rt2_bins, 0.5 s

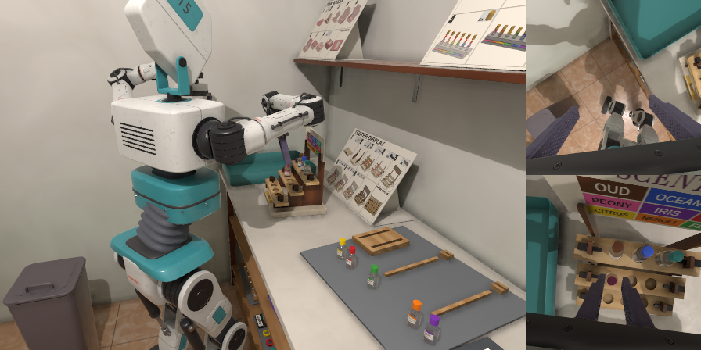R 548 -79 973, 19 -17 -97, -68 -73 0, 31. L 351 266 1116, 0 0 -100, 51 -86 0, 128. Base. Camera -528 -824 1407, 72 59 -36, 63 -78 -1

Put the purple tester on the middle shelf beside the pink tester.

0 57 81 147 127 128 98 194 128 128 128 128 128 128 0 128 128 128
